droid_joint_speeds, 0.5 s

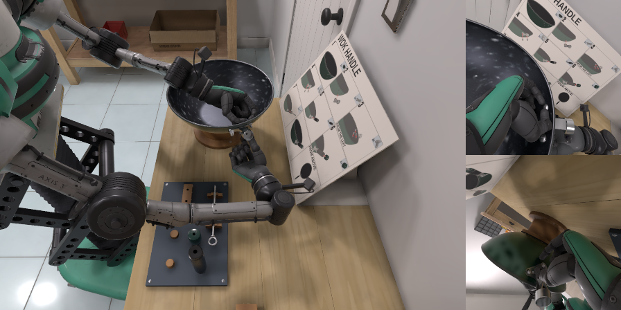R joints 38 19 -12 43 106 -101 81, 512 -138 112, -3 85 53, -14 52 -84, 8, tips 15 30 124, 16 63 125, 6 44 75, -10 40 66, -21 39 59. L joints 37 15 -57 99 6 -51 122, 527 -129 137, 25 -87 -43, -88 -39 27, 4, tips 17 -32 107, 19 -57 108, 7 -44 64, -10 -42 57, -22 -41 53. Torso joints 304. Base. Camera 341 -603 646, 17 60 -78, 96 -29 -1

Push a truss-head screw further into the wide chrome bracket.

[0.00, 0.00, 0.00, 0.00, 0.00, 0.00, 0.00, 0.91, 0.000, 0.000, 0.000, 0.000, 0.000, 0.000, 0.000, 0.000, 0.000, 0.000, 0.000, 0.000, 0.000, 0.000, 0.000, 0.00, 0.00, 0.00, 0.00, 0.00, 0.00, 0.00, 0.88, 0.000, 0.004, 0.000, -0.003, -0.017, -0.001, 0.000, 0.000, 0.014, 0.000, 0.001, 0.012, -0.001, 0.002, 0.008, 0.000, 0.000, 0.000, 0.000]
